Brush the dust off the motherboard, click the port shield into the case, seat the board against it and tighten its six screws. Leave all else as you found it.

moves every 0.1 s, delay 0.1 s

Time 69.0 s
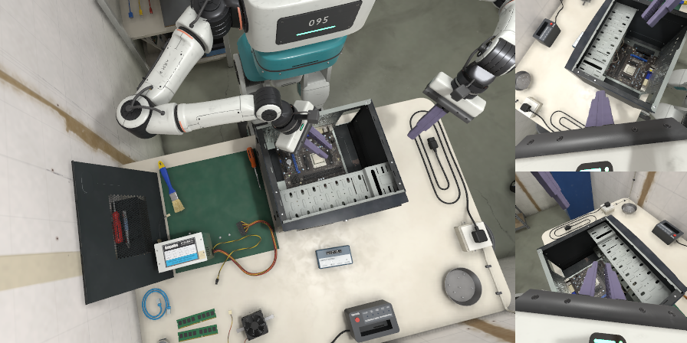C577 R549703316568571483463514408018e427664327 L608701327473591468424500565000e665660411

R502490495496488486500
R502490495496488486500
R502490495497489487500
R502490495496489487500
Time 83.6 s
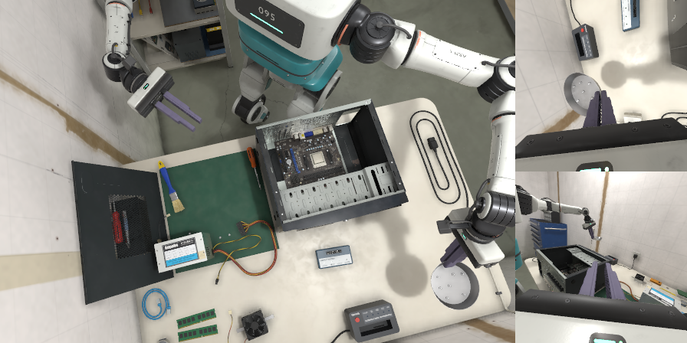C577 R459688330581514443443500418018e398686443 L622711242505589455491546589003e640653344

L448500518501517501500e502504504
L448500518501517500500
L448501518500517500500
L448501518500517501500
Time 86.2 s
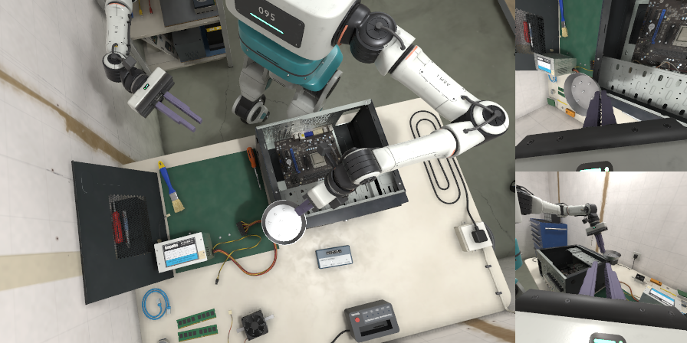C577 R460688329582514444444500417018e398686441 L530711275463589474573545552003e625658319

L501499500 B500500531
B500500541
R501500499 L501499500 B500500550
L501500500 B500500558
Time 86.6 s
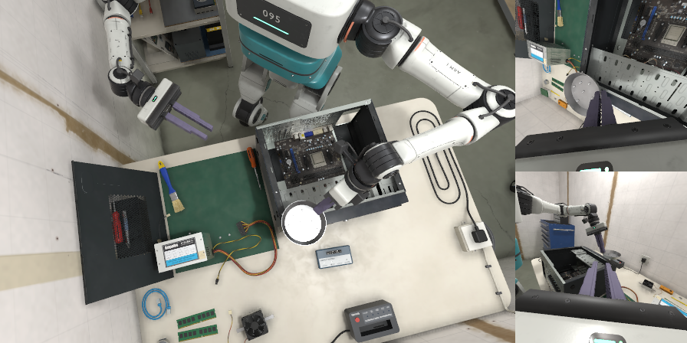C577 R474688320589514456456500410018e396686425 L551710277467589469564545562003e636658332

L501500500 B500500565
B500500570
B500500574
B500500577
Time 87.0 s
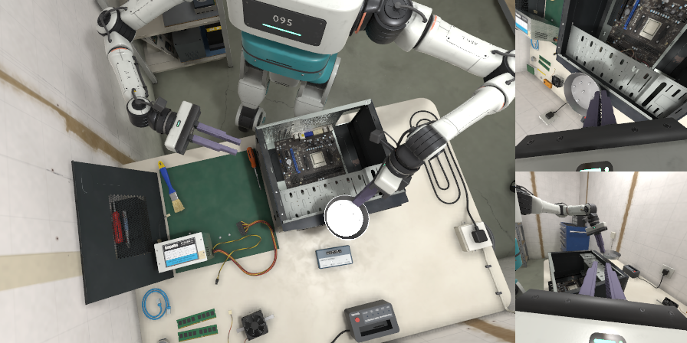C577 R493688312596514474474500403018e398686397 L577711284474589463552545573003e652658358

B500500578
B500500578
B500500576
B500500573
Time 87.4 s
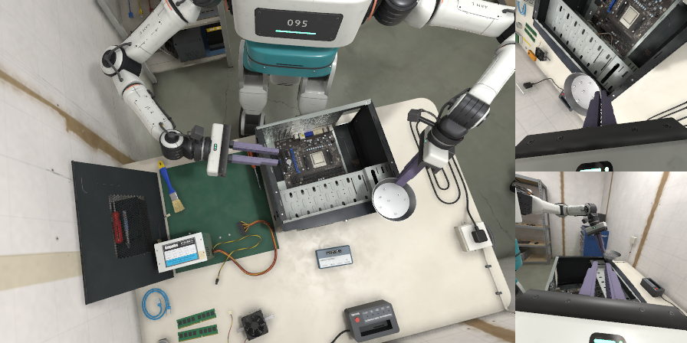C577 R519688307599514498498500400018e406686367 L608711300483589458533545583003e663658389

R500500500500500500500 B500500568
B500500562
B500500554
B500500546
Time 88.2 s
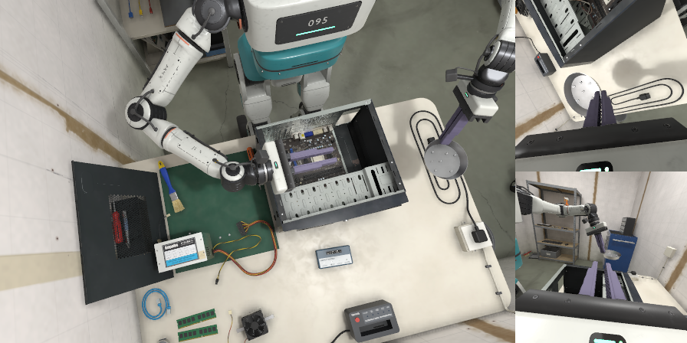C577 R550688309596514525526500403018e425686336 L637711327495589455509545589003e665658428

L499500499
hold
L500500500
hold
hold
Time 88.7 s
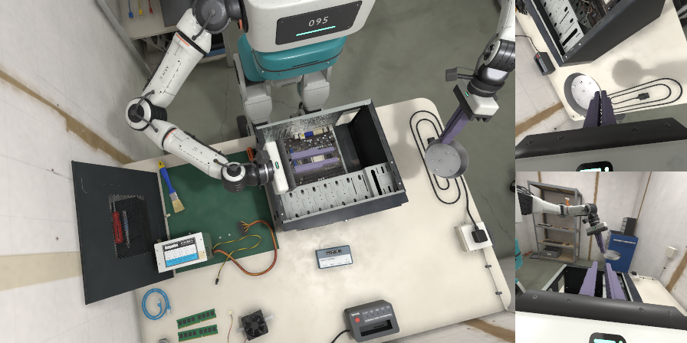C577 R550688309596514525525500403018e425686336 L637711327496589455509545589003e665658427

L502512503
L505524505
L504530504500500500500
L501531501
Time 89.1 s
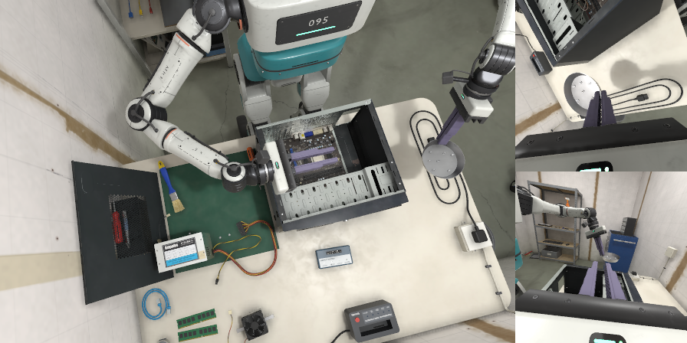C577 R550688309596514525526500403018e425686336 L639719328496589455509545589003e665658430

L500532500
L500532500
L500533500
L500532500500500500500
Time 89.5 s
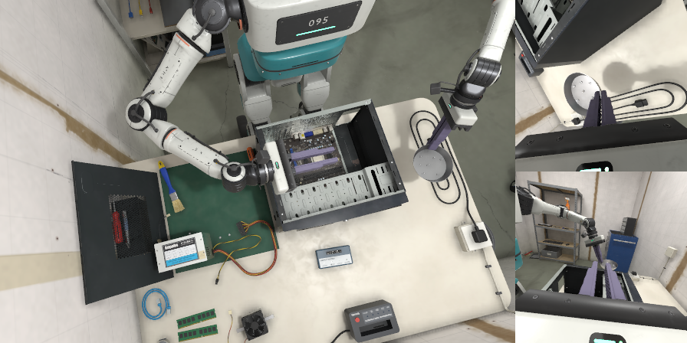C577 R550688309596514525526500403018e425686336 L639734328496589455509545589003e665661428

L500532501
L500532501
L499532500
L500532500
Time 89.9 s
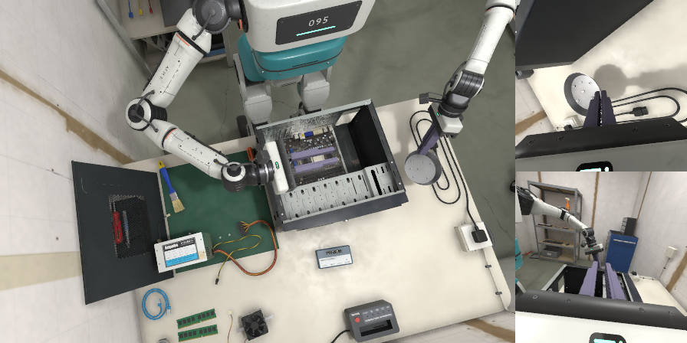C577 R550688309596514525525500403018e425686336 L638749328496589456509545589003e665664425

L500532500
L500532500
L500532500
L500529500
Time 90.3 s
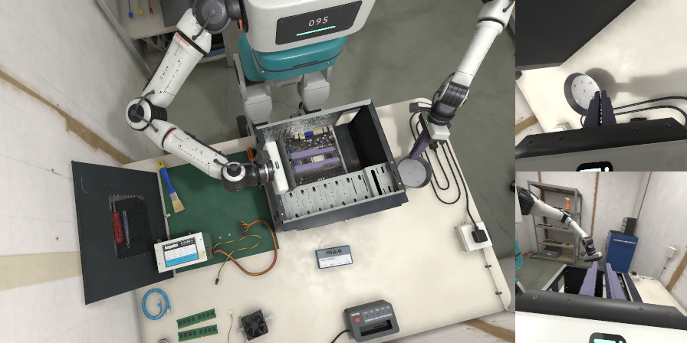C577 R550688309596514525525500403018e425686336 L638763328496590456509545589003e665669421

L500521501e499505492
L500513501
L501507500
L500505501
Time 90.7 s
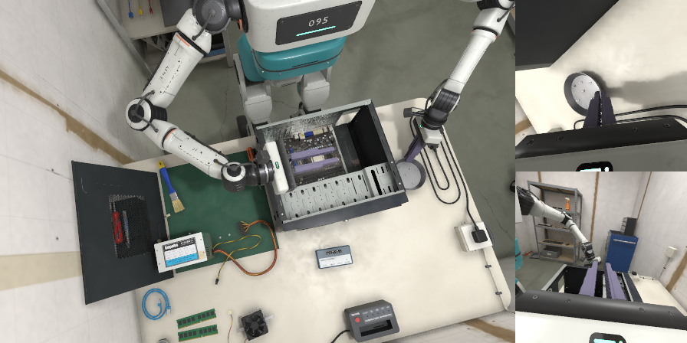C577 R550688309596514525525500403018e425686336 L638770328496589456509545589003e664671418

hold
hold
L500500500
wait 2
L500500499500500500512
hold
L500500500
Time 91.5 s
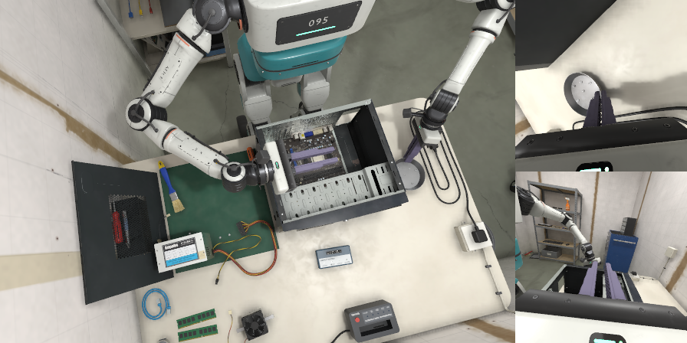C577 R550688309596514525526500403018e425686336 L638771328495589455508545589003e664672418

hold
hold
hold
L500495503
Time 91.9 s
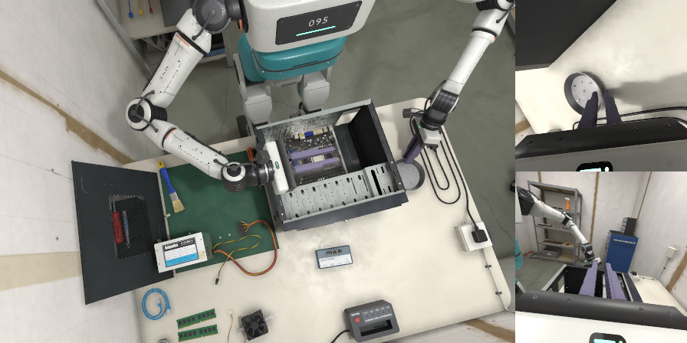C577 R550688309596514525526500403018e425686336 L638771328496589455508545589015e664672418

L501485507
L501480509501498500500
L501483507502495501500
L501490503503490502500
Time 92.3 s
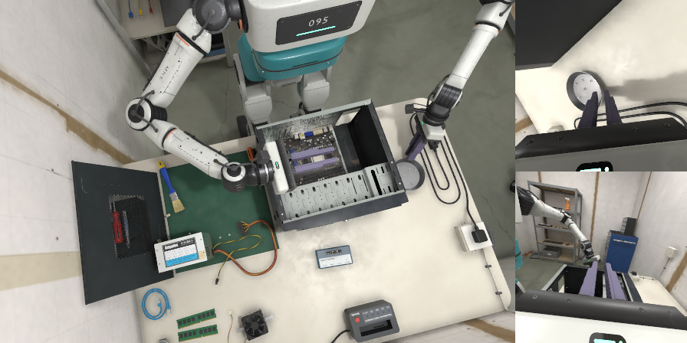C577 R550688309596514525526500403018e425686336 L639765331497590456506544590015e665668423

L501496499504486502500
L500498497504484503500
L500499497504483503500
L501500497505483503500
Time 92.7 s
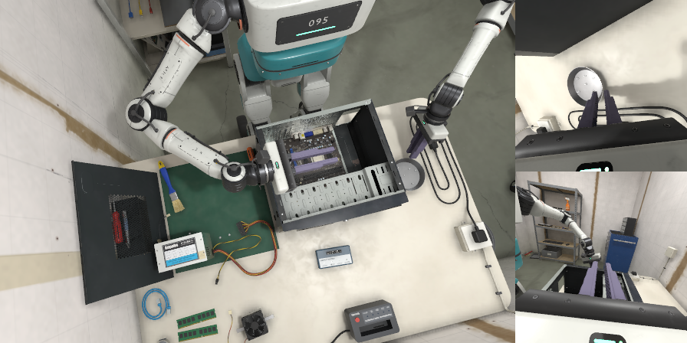C577 R550688309596514525526500403018e425686336 L639762331502592461485539591015e665669419

L501499497505483502500
L501499497505483502500
L500499497504483503500
L499499498504483503500
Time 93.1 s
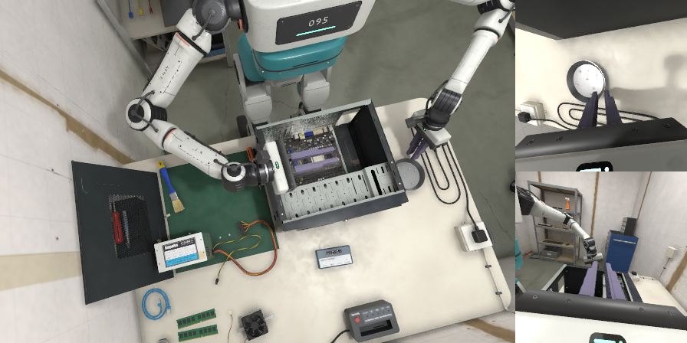C577 R550688309596514525526500403018e425686336 L639762329507595469460531586015e664672414

L500500498505484503500
L500500497505484503500
L500499497505483502500
L499499498505483502500
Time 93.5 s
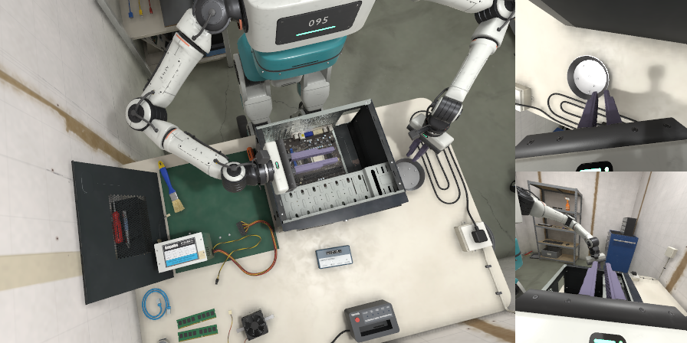C577 R550688309596514525525500403018e425686336 L639762328509597478438523575015e663674407

L499499498504483503500
L499499497504483503500
L500499497505483503500
L499499498505484503500e496500485
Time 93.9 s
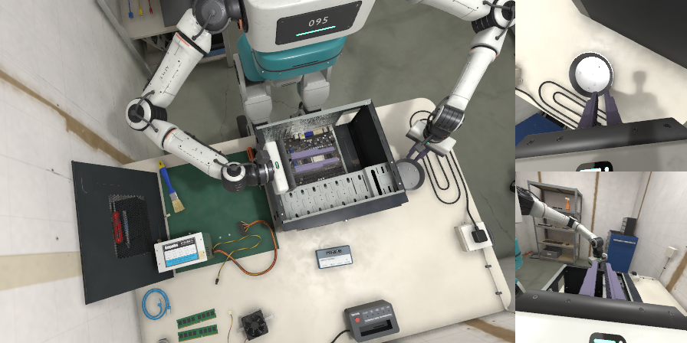C577 R550688309596514525525500403018e425686336 L639761327510599488420515557015e661676402

L499498498505484502500
L499499498505483502500
L498499497504483503500
L498499497504483503500
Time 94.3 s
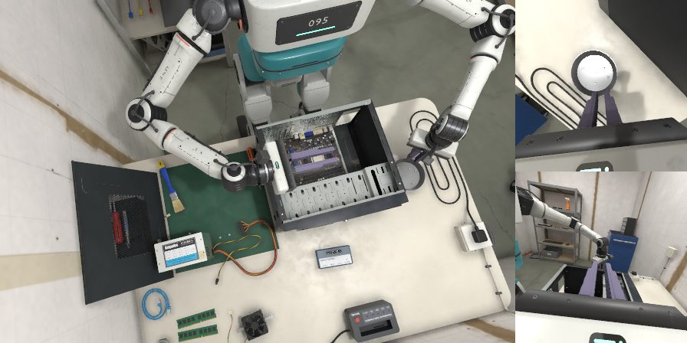C577 R550688309596514525525500403018e425686336 L638761326507600497407508536015e659677396

L498499497505483503500
L499499497505483502500
L499498498504484502500
L499499498503487502500
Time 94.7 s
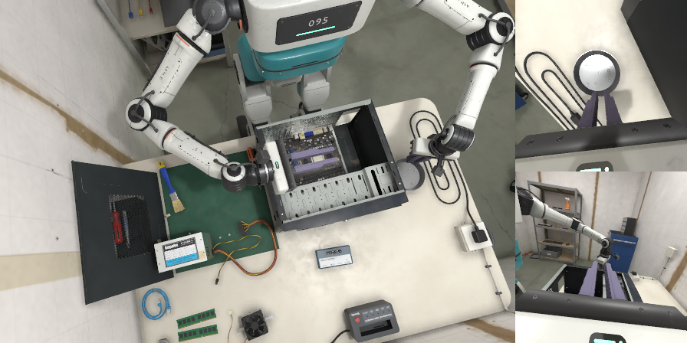C577 R550688309596514525525500403018e425686336 L638760325503600506401502511015e657678391

L499499499502492501500
L499500499501497501500
hold
L500500500
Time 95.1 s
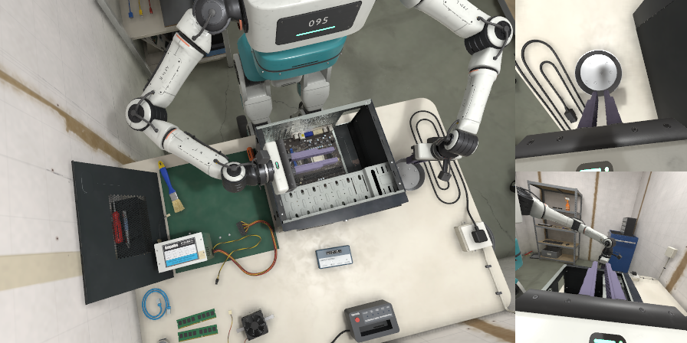C577 R550688309596514525525500403018e425686336 L637760324500600509400500500015e656678390

hold
hold
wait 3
L498505494498493500497
L495511487496486499500
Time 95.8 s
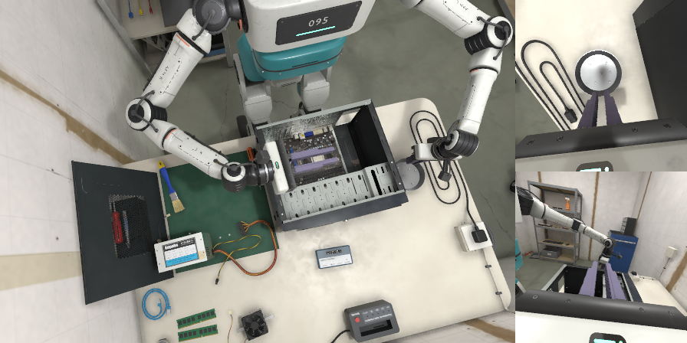C577 R550688309596514525526500403018e425686336 L637762323500600507400500493015e656679390

L494513485495484499500
L495512486495485499500
L496508490496490500500
L498504496498496500500
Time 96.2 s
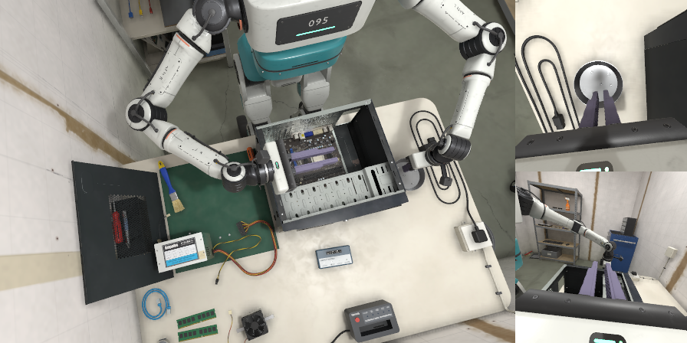C577 R550688309596514525526500403018e425686336 L635766318500600501403500475012e654682388

L500501499499499499500
hold
hold
hold
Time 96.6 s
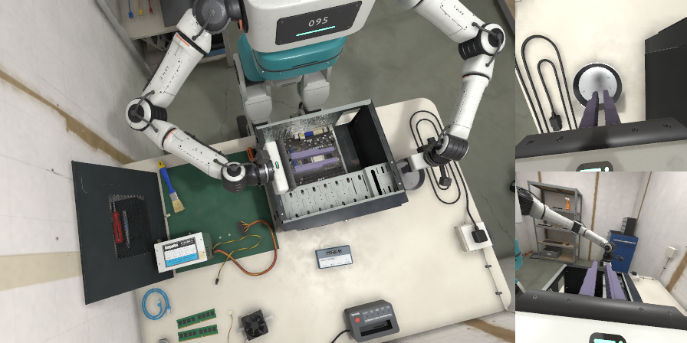C577 R550688309596514525526500403018e425686336 L635766318501600500403501475012e654682388

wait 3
L501508495
L502514492
L501514494500500501500
L501510497
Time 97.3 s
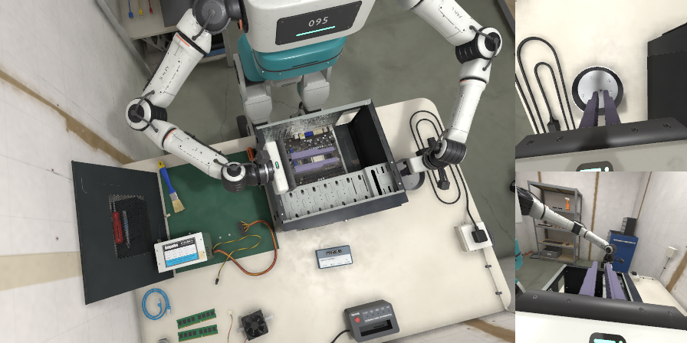C577 R550688309596514525525500403018e425686336 L635771315500600500403500475012e652684386

L500509499
L500508500
L500505500
L500503500
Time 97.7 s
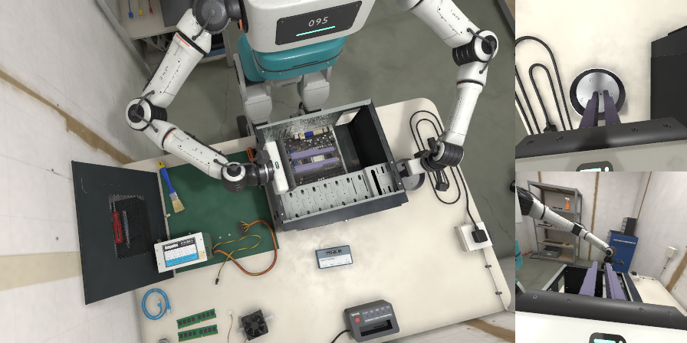C577 R550688309596514525526500403018e425686336 L635773315500600500403500475012e651685385

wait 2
L500500500
L500498500
L500497500
L501497500
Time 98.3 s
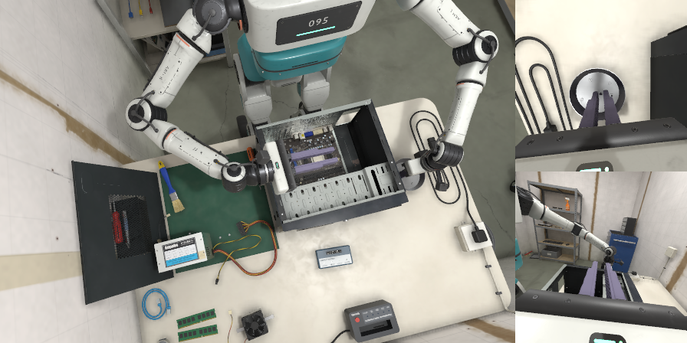C577 R550688309596514525526500403018e425686336 L635772315500600500403500475012e651685385

hold
hold
L500500500500500500488
hold
hold
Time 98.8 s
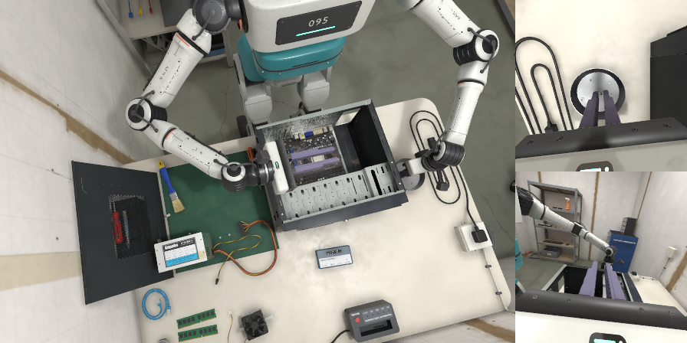C577 R550688309596514525526500403018e425686336 L635772315500600500403500475002e652685386

hold
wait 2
L500501500
L500502500
hold
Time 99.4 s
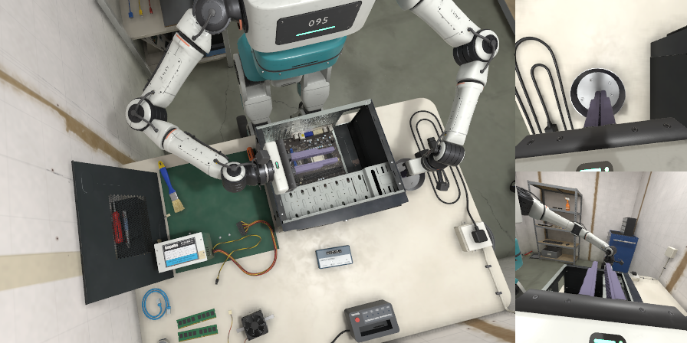C577 R550688309596514525526500403018e425686336 L635772315500600500403500475001e651685386

L500503500
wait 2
R501500500 L500480500
R502501500 L500457500
R502500501 L500445499
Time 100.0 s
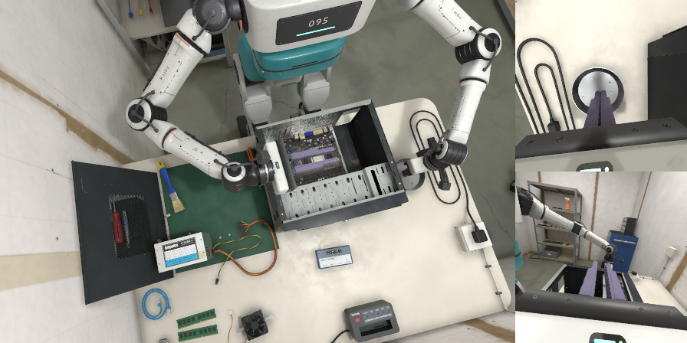C577 R550688309596514525526500403018e425686336 L635763315500600500403500475001e654681387

L500445500
R502500500 L500446500
R502501501 L500446500
R502501501 L500446500
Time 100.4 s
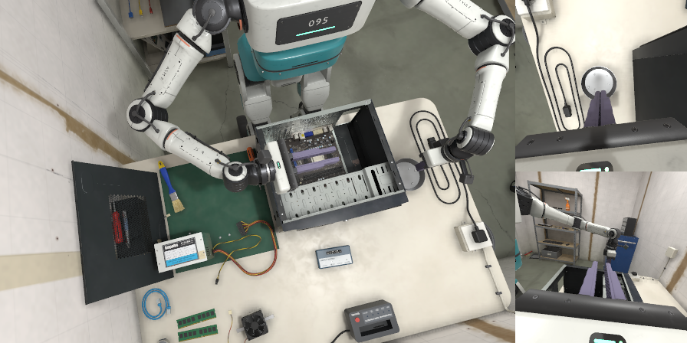C577 R551688310596514525526500403018e425686336 L635739315500600499403500475001e656673387

L499447500
R502500500 L496453501500500502500
R502500500 L493460500499500505500
R502500501 L488472500498500510500e503491504
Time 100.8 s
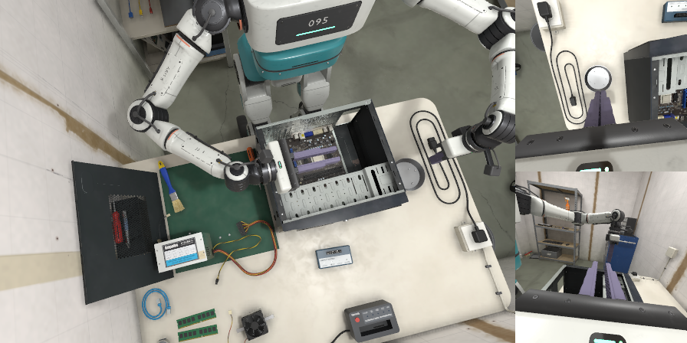C577 R552688310596514525526500403018e426687335 L634718315496600498403496475001e657666387

R502500501 L482483500497500514500e504495507
L478489500496500516500
R502501500 L477492501496500517500
R502501500 L476493501496500518500
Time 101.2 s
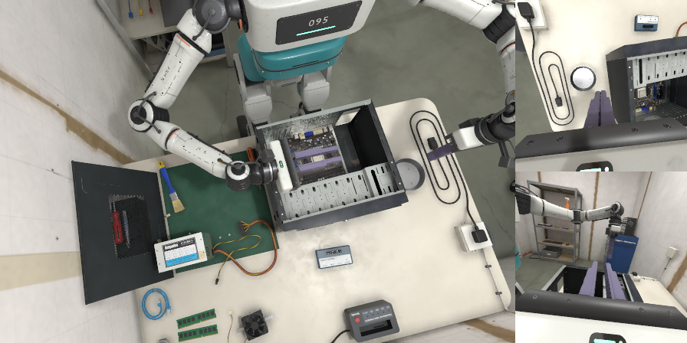C577 R553688310596514525526500403018e426687335 L625712315474596493407473476001e659665391

R502500501 L476493500496500519500
R502500501 L476492500496500519500
R502500500 L477491501495500518500
R502500500 L477491501495500518500
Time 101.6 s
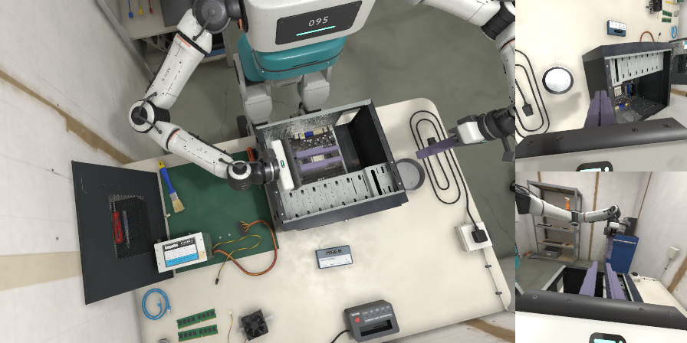C577 R554689310596514525526500403018e427687335 L613708315446583486420444479001e661669397

R502500500 L477491501495500518500
R502500501 L477491501496500518500
R502500501 L477491501496500518500
R502500500 L478490501495500519500
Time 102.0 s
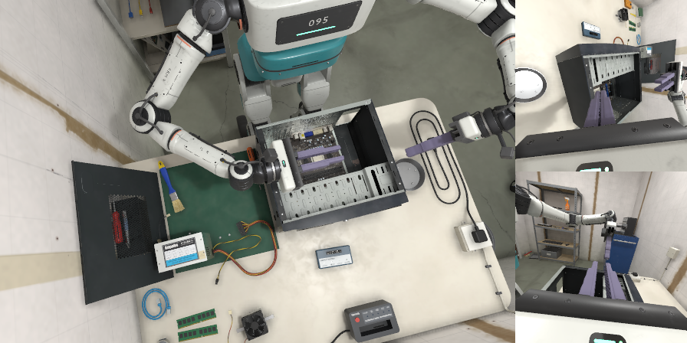C577 R554689311596514525525500403018e427687335 L604705316428566481436425483001e662673402

R502501500 L479490501495500519500
R502501501 L479490501496500518500
L478490501496500518500
R501500500 L478489501495500518500
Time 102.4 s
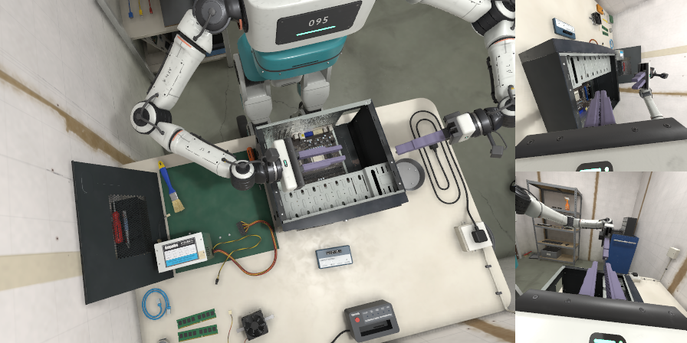C577 R555689311596514525525500403018e428687334 L595700316412543477459409489001e661678406

R502500500 L479489501495500518500
R502501501 L480489502495500518500
R502501501 L480489502496500518500
R502500501 L480489502496500518500
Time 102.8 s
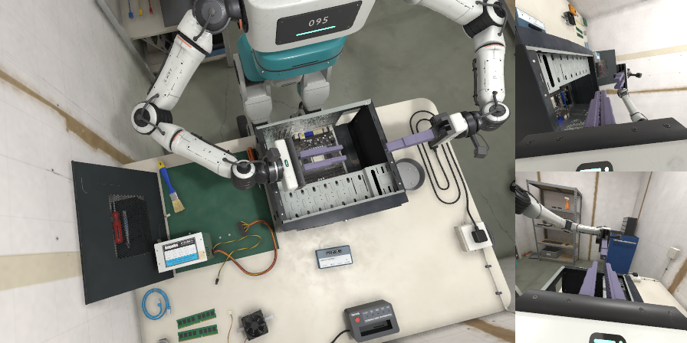C577 R556689311596514525526500403018e428687334 L584694317404512475488401497001e659685408

R502500500 L480489501495500518500
R502500500 L479489501495500517500
R502500500 L475489499497500515500
R502500501 L465490495498500509500
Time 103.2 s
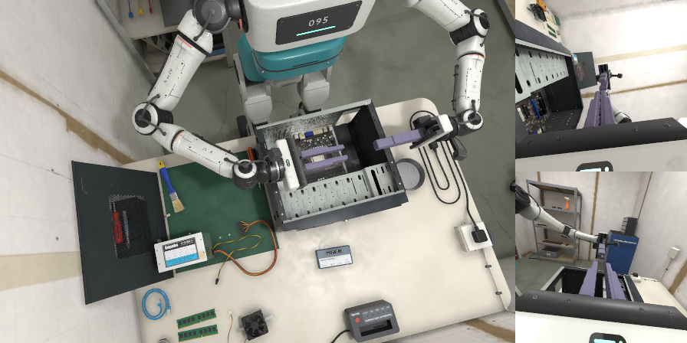C577 R557689311596514525526500403018e429688334 L576690317404490475510401502001e654695408

L458492491499500504500
R501500500 L469495492
L485498496
L496500499
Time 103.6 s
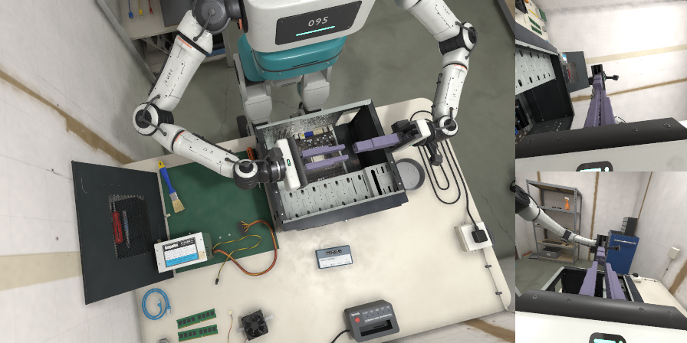C577 R557689311596514525526500403018e429688333 L563688314404486475514401503001e650699402

hold
hold
L500500500
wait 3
R507502503
R514503505
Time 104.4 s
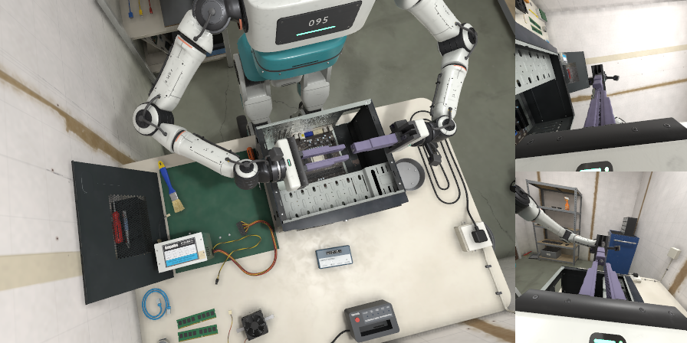C577 R558689311596514525525500403018e430688333 L562688314404486475514401503001e650699402

R513502504
R509501503
R505501501
R502500501
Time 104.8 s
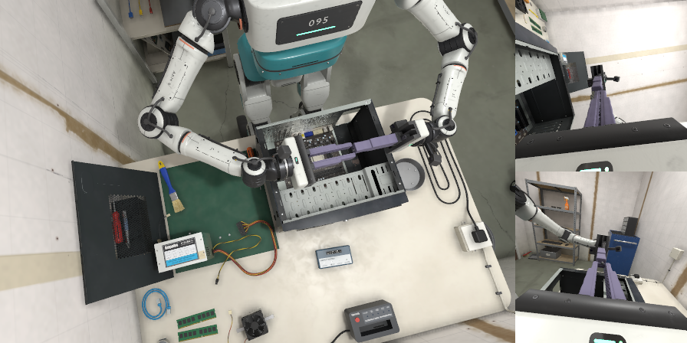C577 R563690313596514525525500403018e432689332 L563688314404486475514401503001e650699402

hold
hold
R500500500
R498500500
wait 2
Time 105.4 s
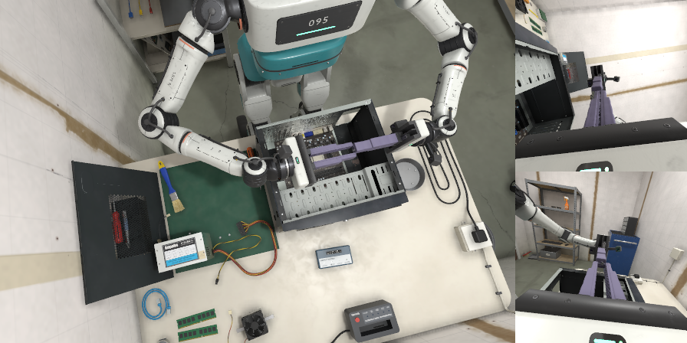C577 R562690313596514525526500403018e432689332 L563688314404486475514401503001e650699402

hold
R499500500500500500482
hold
R500500500
hold
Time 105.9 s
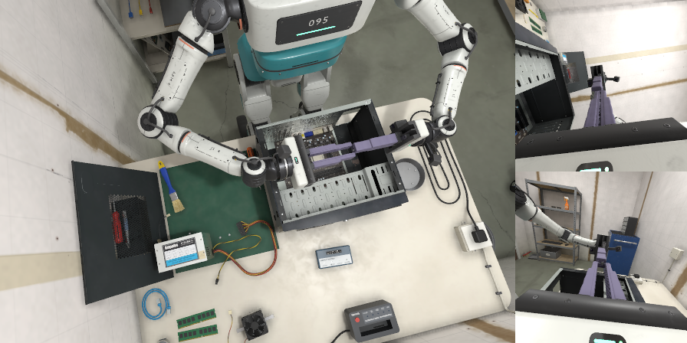C577 R562690313596514525526500403016e432689332 L562688314404486475514401503001e650699402

hold
hold
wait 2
L500500499500500500511
hold
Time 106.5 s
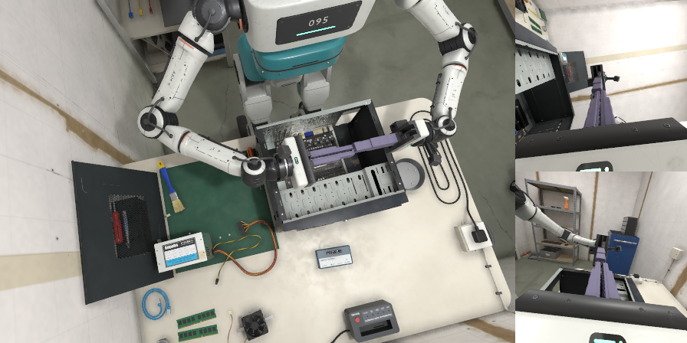C577 R562690313596514525525500403005e432689332 L563688314404486475514401503001e650699402

hold
hold
hold
hold
L510502503500500499500
